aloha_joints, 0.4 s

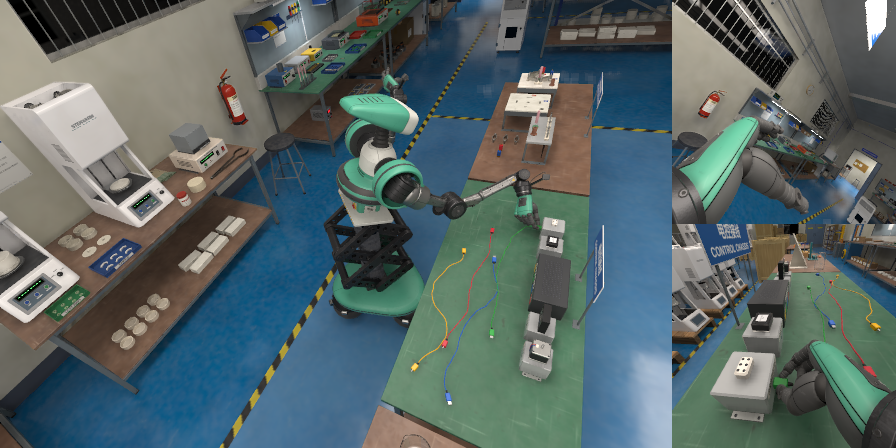R joints 60 0 -4 54 -48 -110 146, 630 -371 43, 36 -49 -79, -81 -58 -1, 0, tips 12 38 122, 16 61 124, 7 45 63, -10 43 56, -22 42 51. L joints 38 24 20 141 -53 -85 83, 380 530 465, 70 71 -7, 64 -67 -38, 96, tips 15 12 123, 21 -106 124, 4 -106 125, -13 -107 122, -28 -104 102. Torso joints 151. Base. Camera -282 -1196 1170, 7 73 -68, 95 -25 -18
[0.665, 0.412, 0.349, 2.468, -0.918, -1.479, 1.442, 1.00, 0.015, 0.012, 0.123, 0.021, -0.106, 0.124, 0.004, -0.106, 0.125, -0.013, -0.107, 0.122, -0.028, -0.104, 0.102, 1.054, 0.008, -0.070, 0.942, -0.841, -1.924, 2.549, 0.00, 0.012, 0.038, 0.122, 0.016, 0.061, 0.124, 0.007, 0.045, 0.063, -0.010, 0.043, 0.056, -0.022, 0.042, 0.051, 0.151, 0.000, 0.000, 0.000]

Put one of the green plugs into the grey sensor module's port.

[0.669, 0.413, 0.339, 2.464, -0.925, -1.481, 1.443, 1.00, 0.015, 0.012, 0.123, 0.021, -0.106, 0.124, 0.004, -0.106, 0.125, -0.013, -0.107, 0.122, -0.028, -0.104, 0.102, 1.082, 0.014, -0.064, 0.888, -0.835, -1.889, 2.563, 0.00, 0.020, 0.071, 0.103, 0.024, 0.021, 0.101, 0.007, 0.045, 0.063, -0.011, 0.043, 0.056, -0.021, 0.041, 0.051, 0.151, 0.000, 0.000, 0.000]
